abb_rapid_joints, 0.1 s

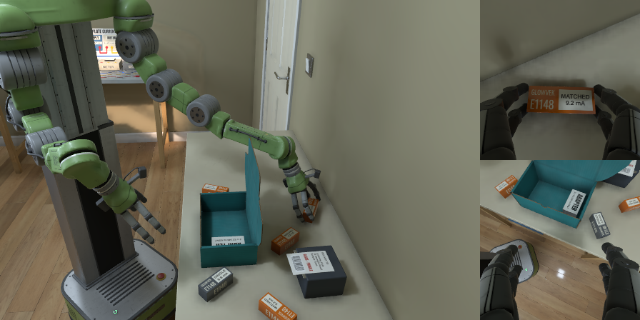R joints 10 -21 82 53 80 -134 70, 518 -148 990, 17 47 -87, 94 -34 0, 126, tips 18 -74 147, 18 74 147, -18 74 147, -18 -74 147. L joints 15 37 17 27 15 -61 109, 741 379 826, 48 15 -87, 30 -95 0, 100, tips 18 59 147, 18 -57 146, -18 -57 146, -18 59 147. Torso joints 739. Base. Camera 1166 -566 1604, -54 68 -50, 77 63 2
T_ROB_R: MoveAbsJ [10.0,-21.1,82.4,52.5,80.4,-133.8,70.0], vmax, fine, tool0;
T_ROB_R: g_MoveTo 126.1;
T_ROB_R: Set_thumb [18.4,-73.9,146.7];
T_ROB_R: Set_index [18.4,73.7,146.7];
T_ROB_R: Set_middle [-18.4,73.7,146.7];
T_ROB_R: Set_ring [-18.4,-73.7,146.7];
T_ROB_L: MoveAbsJ [15.0,37.4,17.4,27.2,15.0,-60.6,109.3], vmax, fine, tool0;
T_ROB_L: g_MoveTo 100.2;
T_ROB_L: Set_thumb [18.4,59.4,146.7];
T_ROB_L: Set_index [18.4,-56.9,146.3];
T_ROB_L: Set_middle [-18.4,-57.1,146.4];
T_ROB_L: Set_ring [-18.4,58.9,146.8];
Set_torso [738.9];
Set_base [0.0,0.0,0.0];

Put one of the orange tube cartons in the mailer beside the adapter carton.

T_ROB_R: Set_index [18.4,73.6,146.7];
T_ROB_R: Set_middle [-18.4,73.6,146.7];
T_ROB_R: Set_ring [-18.4,-73.6,146.7];
T_ROB_L: MoveAbsJ [14.9,37.7,16.9,27.0,14.7,-59.9,109.2], vmax, fine, tool0;
T_ROB_L: g_MoveTo 92.6;
T_ROB_L: Set_thumb [18.4,56.4,146.7];
T_ROB_L: Set_index [18.4,-50.9,146.3];
T_ROB_L: Set_middle [-18.4,-51.1,146.4];
T_ROB_L: Set_ring [-18.4,54.9,146.8];
Set_base [0.2,0.2,0.0];
